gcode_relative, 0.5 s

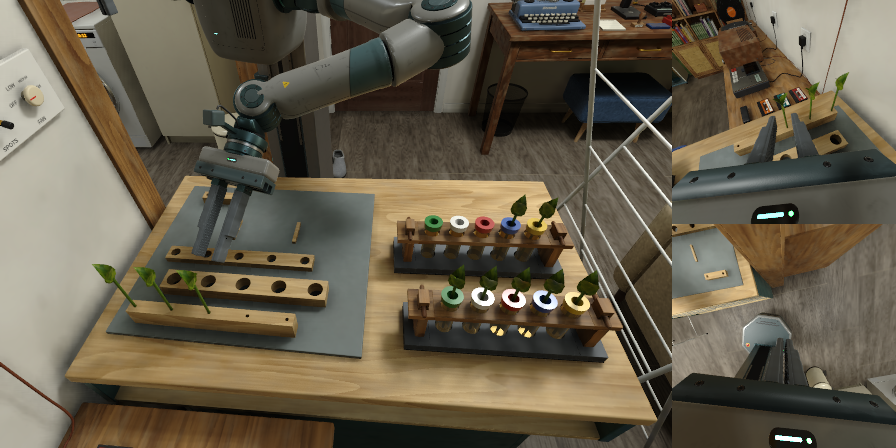R 373 -142 1260, 0 0 -100, 0 -100 0, 4. L 741 370 1037, 82 4 -58, 5 -100 1, 28. Base. Camera 998 744 1485, -62 -33 -71, -43 90 -5

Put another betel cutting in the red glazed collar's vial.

T1 G91 G1 X0.3 Y0.0 Z-0.1 A0.0 B0.0 C0.0 S7.0
T2 G91 G1 X34.4 Y1.4 Z-24.4
